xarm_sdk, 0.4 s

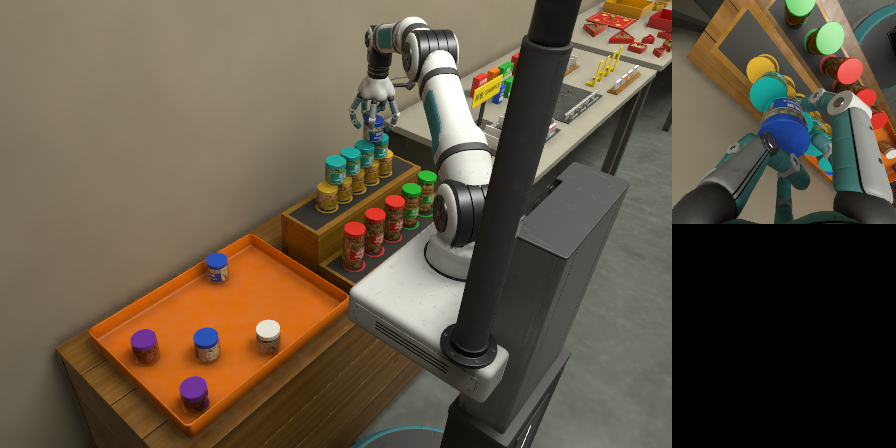R 611 -452 352, 0 0 -100, 9 100 0, 63, tips 0 28 100, 43 -14 147, 27 37 147, -27 36 147, -43 -14 147. Base. Camera -273 795 1141, 50 -62 -61, -76 -65 4
arm.set_servo_cartesian([610.7, -452.0, 351.6, -179.8, 0.1, 174.6])
arm.set_gripper_position(339)
arm.move_thumb(0.0, 28.0, 99.8)
arm.move_index(42.6, -13.8, 146.5)
arm.move_middle(26.8, 36.6, 146.8)
arm.move_ring(-26.6, 36.4, 146.5)
arm.move_little(-42.5, -13.8, 146.7)
base.move(0.0, 0.0, 0.0)

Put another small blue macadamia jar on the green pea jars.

arm.set_servo_cartesian([614.4, -437.4, 394.9, -179.9, 0.0, 170.5])
arm.set_gripper_position(337)
arm.move_thumb(0.0, 28.0, 100.5)
arm.move_index(43.0, -14.1, 147.2)
arm.move_middle(26.6, 36.7, 146.7)
arm.move_ring(-26.9, 36.9, 146.5)
arm.move_little(-42.8, -14.1, 147.3)
base.move(0.0, 0.1, 0.0)
